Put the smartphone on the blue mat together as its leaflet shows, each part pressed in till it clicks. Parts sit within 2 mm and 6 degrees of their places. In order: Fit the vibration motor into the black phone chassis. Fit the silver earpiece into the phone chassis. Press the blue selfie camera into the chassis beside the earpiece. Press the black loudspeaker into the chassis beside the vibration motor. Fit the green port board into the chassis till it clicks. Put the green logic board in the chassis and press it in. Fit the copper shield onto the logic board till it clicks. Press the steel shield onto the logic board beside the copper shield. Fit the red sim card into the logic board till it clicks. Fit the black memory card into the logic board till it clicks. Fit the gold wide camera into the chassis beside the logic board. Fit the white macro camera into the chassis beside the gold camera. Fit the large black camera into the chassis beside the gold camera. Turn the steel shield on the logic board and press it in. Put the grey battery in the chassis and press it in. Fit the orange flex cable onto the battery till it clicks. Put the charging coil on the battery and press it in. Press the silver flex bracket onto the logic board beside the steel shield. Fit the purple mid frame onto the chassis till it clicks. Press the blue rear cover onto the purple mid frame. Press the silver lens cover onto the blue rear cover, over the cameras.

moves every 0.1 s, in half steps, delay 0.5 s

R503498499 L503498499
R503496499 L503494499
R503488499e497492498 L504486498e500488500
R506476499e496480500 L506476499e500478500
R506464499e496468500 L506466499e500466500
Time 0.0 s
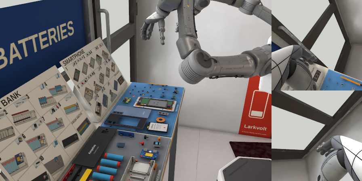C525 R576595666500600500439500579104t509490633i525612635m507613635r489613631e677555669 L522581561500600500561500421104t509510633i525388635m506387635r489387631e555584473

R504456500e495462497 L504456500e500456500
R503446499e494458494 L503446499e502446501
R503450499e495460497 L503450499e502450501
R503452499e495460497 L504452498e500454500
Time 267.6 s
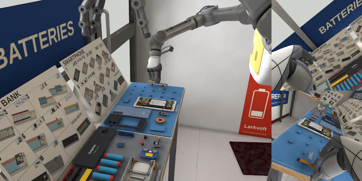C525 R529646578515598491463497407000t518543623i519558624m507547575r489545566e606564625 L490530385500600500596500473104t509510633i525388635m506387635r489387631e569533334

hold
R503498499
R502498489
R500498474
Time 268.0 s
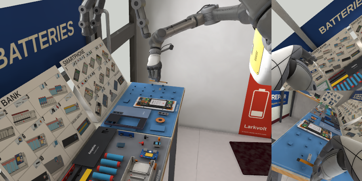C525 R528643578515598491463497407000t518543623i519558624m507547575r489545566e606562626 L490530385500600500596500473104t509510633i525388635m506387635r489387631e569533334

R499498457500498500500
R500498441500496500500e473504490
R499500423500494500500e468506487
R499498413499494502500e465508484
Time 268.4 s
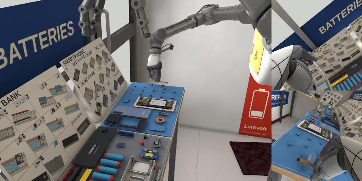C525 R529643577515598491463497407000t518543623i519558624m507547575r489545566e606562626 L490530385500600500596500473104t509510633i525388635m506387635r489387631e569533334

R499498406499496502500
R498498404500496500500
R500498405500494500500
R498498411499494502500
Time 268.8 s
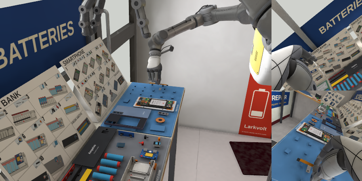C525 R528643567516598491464497407000t518543623i519558624m507547575r489545566e603563625 L490530385500600500596500473104t509510633i525388635m506387635r489387631e569533334

R498498422499496502500
R501500436499496502500
R502504456
R502506471
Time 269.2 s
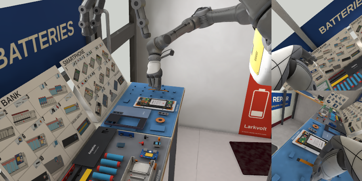C525 R527643547516598492468497405000t518543623i519558624m507547575r489545566e595565621 L490530385500600500596500473104t509510633i525388635m506387635r489387631e569533334

R503508485
R503508495e492500495
R502508501e495500497
R502506504
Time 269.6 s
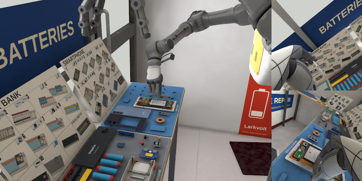C525 R526643532516598492472497404000t518543623i519558624m507547575r489545566e587569615 L490530385500600500596500473104t509510633i525388635m506387635r489387631e569533334

hold
Rt500504499m500500499
Rt500501499i500499499m500500501r500500501
Rt500497499i500504499m500500502r500499503
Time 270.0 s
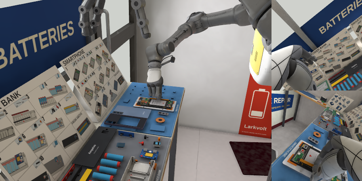C525 R526645529516598492472497404000t518543623i519558624m507547575r489545566e585571614 L490530385500600500596500473104t509510633i525388635m506387635r489387631e569533334

R502500501t499494500i499507500m500499504r500499505
Rt499493500i499507500m500499504
Rm500500502
Rt500498500m500501502
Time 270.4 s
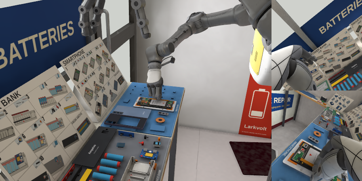C525 R526646529516598492472497404000t518543623i519558624m507547574r489545566e585571614 L490530385500600500596500473104t509510633i525388635m506387635r489387631e569533334

hold
hold
R507498500
R511498498
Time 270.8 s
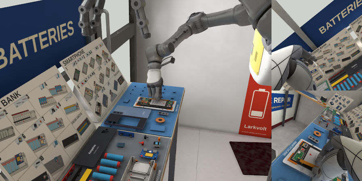C525 R526646529516598492471497404002t518537622i519564624m507546579r489543571e585571613 L490530385500600500596500473104t509510633i525388635m506387635r489387631e569533334

R518498497
R524498496
R525500495
R523500494
R518500497
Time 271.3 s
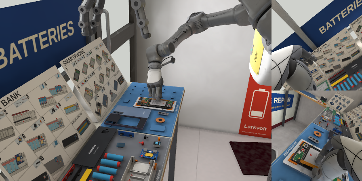C525 R527646529516598492471497404004t517536622i518565624m507547580r489544571e586571614 L490530385500600500596500473104t509510633i525388635m506387635r489387631e569533334

R512498500
hold
hold
Rt500501500i500499500
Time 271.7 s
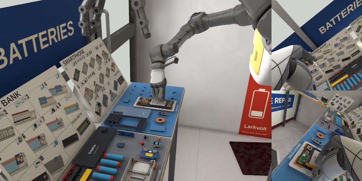C525 R531646527515598492471497404004t517536622i518565624m507547580r489544571e587571615 L490530385500600500596500473104t509510633i525388635m506387635r489387631e569533334

Ri500498500
Rt500503499i500497499m500500499r500500499
Rt500501500i500499500m500500501r500500501
R503500499i500499500
Rt500502499i500498499m500500499r500500499
Rt500501500i500499500m499500500r499500500
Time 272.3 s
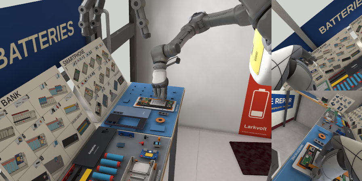C525 R533646527516598492471497404003t517537622i518565624m507547580r489544571e588571615 L490530385500600500596500473104t509510633i525388635m506387635r489387631e569533334

Rr500500499
Rt500501500i500498500m500500499r500500499
Rt500500501i500499500m500500501r500500501
Rt500501500r500500501
Rt500502499i500498499m500500499r500500499
Rr500500497
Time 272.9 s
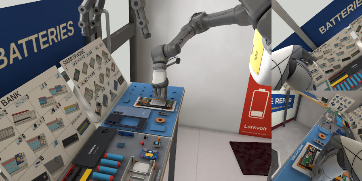C525 R533646527516598492471497404000t518539621i519563623m507547579r489544571e588571615 L490530385500600500596500473104t509510633i525388635m506387635r489387631e569533334

Rt500501500i500499500r500500498
Rt500498501i500502501m500500501r500500501
Rt499496501i499504501m500500502r500500502
Rr500500502
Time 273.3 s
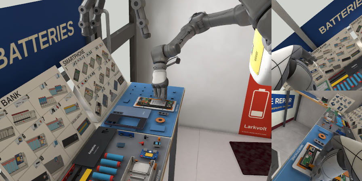C525 R533646527516598492471497404000t518539622i519562623m507547580r489543571e588571615 L490530385500600500596500473104t509510633i525388635m506387635r489387631e569533334

hold
Ri500502500
R502496501t500499500
R502492501i500501500
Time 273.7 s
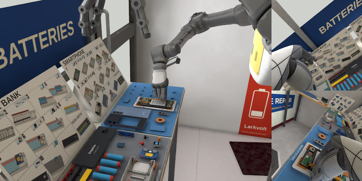C525 R533646527516598492471497404000t518541622i519561623m507547578r489543569e588571615 L490530385500600500596500473104t509510633i525388635m506387635r489387631e569533334

R503488502
R498488503
R475486510
R454486513
R463490509
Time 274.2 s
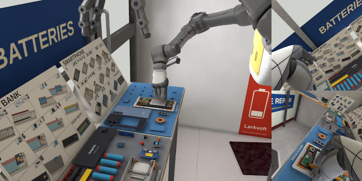C525 R533646527516598492471497404003t517537622i519565624m507547580r489543571e588571615 L490530385500600500596500473104t509510633i525388635m506387635r489387631e569533334

R485496505
hold
hold
R504498500500500500500
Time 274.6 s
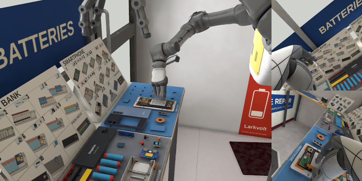C525 R530644528516598492471497404003t517537622i519565624m507547580r489543571e587570615 L490530385500600500596500473104t509510633i525388635m506387635r489387631e569533334

hold
R504502500t500503500i500497500
R506506502t501505500i501495500
R507508500
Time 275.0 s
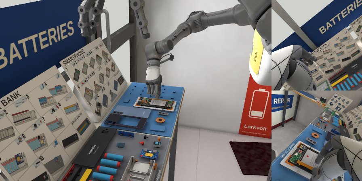C525 R525643529516598492472497404003t517537622i519565624m507547580r489543571e585569614 L490530385500600500596500473104t509510633i525388635m506387635r489387631e569533334

R507508500t501505500i501495500
R504508500t501505500i500495500
R503506502i500495500
R503506502t500501499i500499499
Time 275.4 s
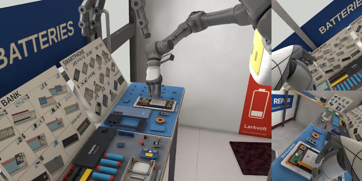C525 R526643529516598492472497404002t518538622i519564624m507547580r489543571e585570614 L490530385500600500596500473104t509510633i525388635m506387635r489387631e569533334

R503510502t500503499i500496498m500500498r500500498
R502512501t500504499m500500497r500500497
R503514502m500500496r500500497
R503518502m500500497r500500497
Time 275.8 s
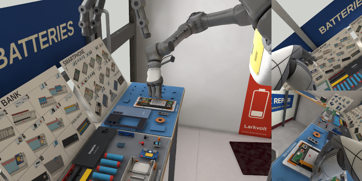C525 R526645529516598492472497404000t518543622i520559624m507547580r489543571e585571614 L490530385500600500596500473104t509510633i525388635m506387635r489387631e569533334

R503524502m500500497r500501497
R503526502
hold
hold
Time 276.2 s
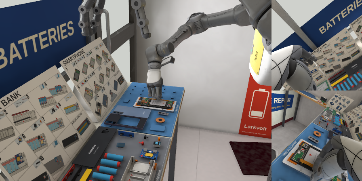C525 R526646529516598492472497404000t519544622i520557623m507547578r489544569e585572613 L490530385500600500596500473104t509510633i525388635m506387635r489387631e569533334

R505518503
R505512503
R505504503e497498498
R503496502e496492500
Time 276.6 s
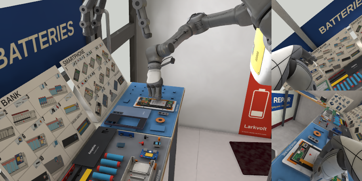C525 R526646529515599492471496404000t519544621i520556622m507547574r489544566e585572613 L490530385500600500596500473104t509510633i525388635m506387635r489387631e569533334

R500488504
R495480504
R495482504
R499492502
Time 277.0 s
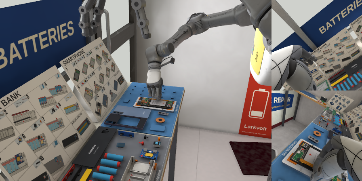C525 R526646529516598492472497404000t519545621i520557622m507547574r489545566e585572613 L490530385500600500596500473104t509510633i525388635m506387635r489387631e569533334

hold
hold
hold
hold
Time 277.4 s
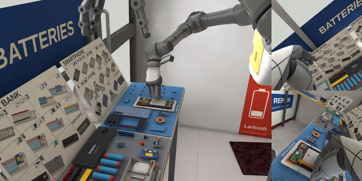C525 R525643529516598492472497404000t519545623i519557624m507547574r489545566e585569614 L490530385500600500596500473104t509510633i525388635m506387635r489387631e569533334

R502498501
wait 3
R507502500t501502499i501497499
R513508499
R512510500
R506508502
R502508501i500498499
R502512501
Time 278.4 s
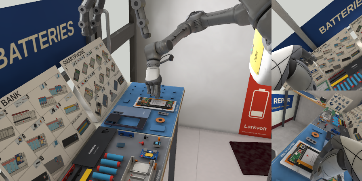C525 R525643529516598492472497404000t519545623i519557624m507547574r489545566e585569613 L490530385500600500596500473104t509510633i525388635m506387635r489387631e569533334

R502514501
R503516502i500498499
R503522502
R503524502
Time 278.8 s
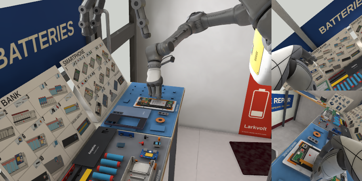C525 R526645529516598492471497404000t519545622i520557624m507547574r489545566e585570614 L490530385500600500596500473104t509510633i525388635m506387635r489387631e569533334

R503524502t500503500
hold
hold
hold
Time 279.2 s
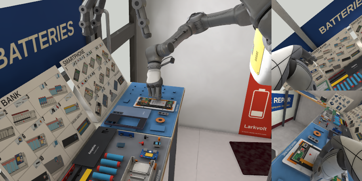C525 R526646529516598492472497404000t519544622i520557623m507547574r489545566e585571613 L490530385500600500596500473104t509510633i525388635m506387635r489387631e569533334

R503518502t500503501
R503512502t499499502i499503502m500500502r500499502
R503506502t499494502i499507502m500501504r500499505
R503498502t499495502i499506502r500499506
R502486494t498490502i498510503m499500502r500500504
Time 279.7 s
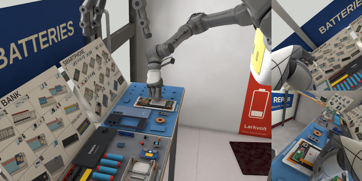C525 R526647529515599492471496404000t519544620i520556621m507547574r489545566e585572613 L490530385500600500596500473104t509510633i525388635m506387635r489387631e569533334

R502474482t498486502i498512502m499500502
R499474457t498487500i499511500
R495484435t498489500i499510500m500500502
R492494416500502500500t499491500i499509500
R490498408502502501500t499493500i499507500e445516448
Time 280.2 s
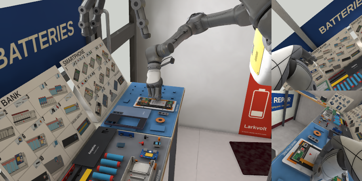C525 R526646529516598492472497404000t518542621i520560622m507547577r489543570e585572613 L490530385500600500596500473104t509510633i525388635m506387635r489387631e569533334

R490498405502502501500
R490498408t500498500
R492498416
R495500430
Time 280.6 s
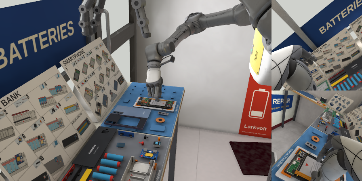C525 R525642520516598492472497404017t516527622i518573624m506547579r489544572e581572610 L490530385500600500596500473104t509510633i525388635m506387635r489387631e569533334

R496504450502502501500
R498506466
R499504483
hold
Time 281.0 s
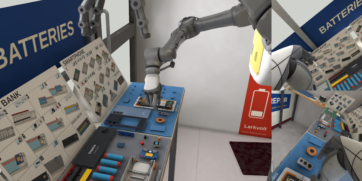C525 R522642501517598493470498405027t515521622i517580624m507547580r489544572e570575599 L490530385500600500596500473104t509510633i525388635m506387635r489387631e569533334

hold
hold
hold
R512504496
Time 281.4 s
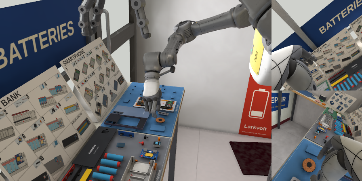C525 R521643489517598494470499405027t515521622i517580624m507547580r489544572e564579590 L490530385500600500596500473104t509510633i525388635m506387635r489387631e569533334

R520508491
R523514491
R519516493497500501500
R512514496
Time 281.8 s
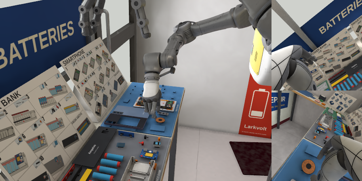C525 R520643488516598494469499405027t515521622i517580624m507547580r489544572e564579590 L490530385500600500596500473104t509510633i525388635m506387635r489387631e569533334

R506510499500500500500
R502508501
R502506501
hold
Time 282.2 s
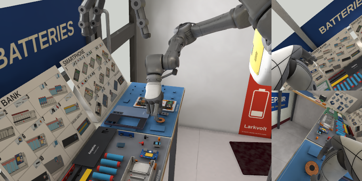C525 R524646486516598494469499405027t515521622i517580624m507547580r489544572e565582589 L490530385500600500596500473104t509510633i525388635m506387635r489387631e569533334

hold
Rt500502500i500498500
Rt501505500i500495500
Rt501505500i500495500
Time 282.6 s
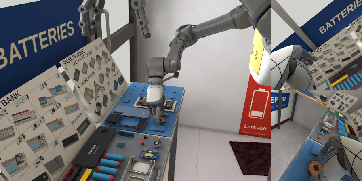C525 R524648486516598493469499405027t515521622i517580624m507547580r489544572e565583589 L490530385500600500596500473104t509510633i525388635m506387635r489387631e569533334

Rt501505500i501495500
Rt500501499i500498499
Rt500502499i500497499m500500497r500500497
Rt500503499i500496499
Rm500500496r500500497
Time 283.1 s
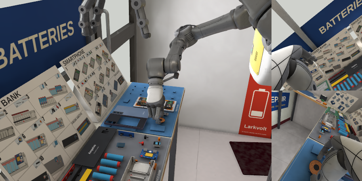C525 R524649486516598493469499405024t515522622i517578624m507547580r489544572e566584589 L490530385500600500596500473104t509510633i525388635m506387635r489387631e569533334

Rm500500497r500500497
Rm500500497
R503498502t500503500r500501498
R503496502
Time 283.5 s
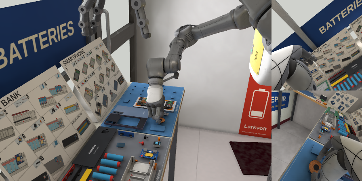C525 R524648486516598493469498405019t516526622i517575623m507547579r489544570e566584589 L490530385500600500596500473104t509510633i525388635m506387635r489387631e569533334

R502494501
R502492501
R502490501
R503488502
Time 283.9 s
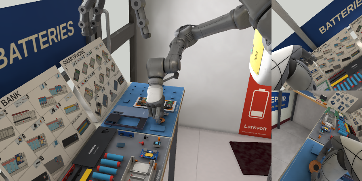C525 R524648486516598493469498405018t516526622i517574623m507547575r489544567e566584589 L490530385500600500596500473104t509510633i525388635m506387635r489387631e569533334

R504486500
R504486500
R502486501
R502490501
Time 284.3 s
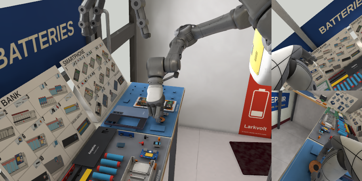C525 R524647486516598493469499405018t516527622i517574623m507547574r489545566e565583589 L490530385500600500596500473104t509510633i525388635m506387635r489387631e569533334

hold
hold
R502494516
R501490532
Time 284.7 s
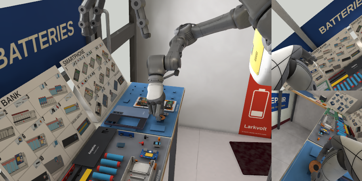C525 R524645486516598493469498405018t516527622i517574623m507547574r489545566e565582590 L490530385500600500596500473104t509510633i525388635m506387635r489387631e569533334

R502492552
R502496570e524472544
R502498589
R503498599
R502498596
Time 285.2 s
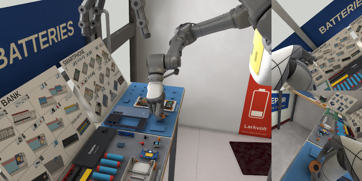C525 R524644487516598493469499405018t516527622i517574623m507547574r489545566e565581590 L490530385500600500596500473104t509510633i525388635m506387635r489387631e569533334

R502500585
R503504566
R501506546
R501506524
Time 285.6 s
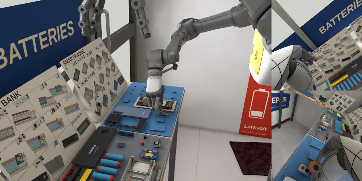C525 R524643501516599493469498405018t516527622i517574623m507547574r489545566e571576600 L490530385500600500596500473104t509510633i525388635m506387635r489387631e569533334

R501508510
R503508502
R503508499
hold
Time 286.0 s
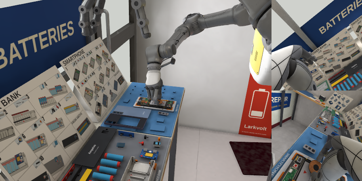C525 R524643519516598493469498405018t516527622i517574623m507547574r489545566e579571609 L490530385500600500596500473104t509510633i525388635m506387635r489387631e569533334

hold
Rt500501500i500499500m500500501r500500501
R503500502t499496500i499504500m500500504r500499503
Rt499493500i499507500m500500506r500499505
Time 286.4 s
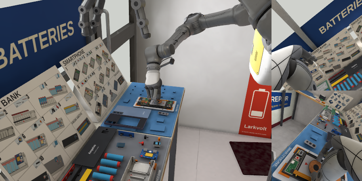C525 R524645522516598493469498405018t516527622i517574623m507547574r489545566e581572610 L490530385500600500596500473104t509510633i525388635m506387635r489387631e569533334

Ri499508500
Rt499494500
Rt499495500r500500501
hold
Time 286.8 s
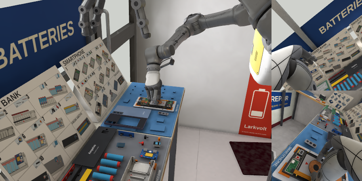C525 R524646522516598493469499405018t516527622i517574624m507547575r489545566e581572610 L490530385500600500596500473104t509510633i525388635m506387635r489387631e569533334

Rt499496501
R502496501
R502494501
R502490501
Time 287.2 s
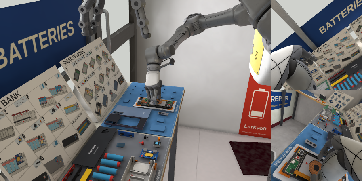C525 R524646522516598493469499405028t515521622i516582624m507547580r489544571e581572610 L490530385500600500596500473104t509510633i525388635m506387635r489387631e569533334

R502486501t500501500
R495482504t500502500
R487482506t500502500
R481486507t500502500
R484492506
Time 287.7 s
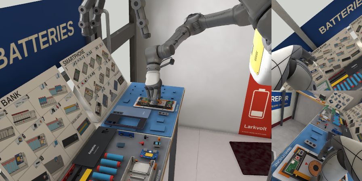C525 R524645522516598493469499405031t514517623i516582624m507547580r489543571e580572610 L490530385500600500596500473104t509510633i525388635m506387635r489387631e569533334

hold
hold
hold
hold
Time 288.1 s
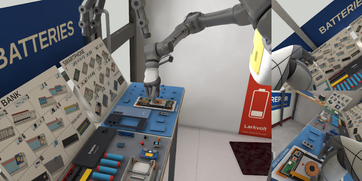C525 R522642522516598493469498405030t514519623i516582624m507547580r489543571e580570610 L490530385500600500596500473104t509510633i525388635m506387635r489387631e569533334

R504500500i500498500
R507500500t501504500i501495500
R510502499t501507500i501492500
R510502499t501510500i501490500
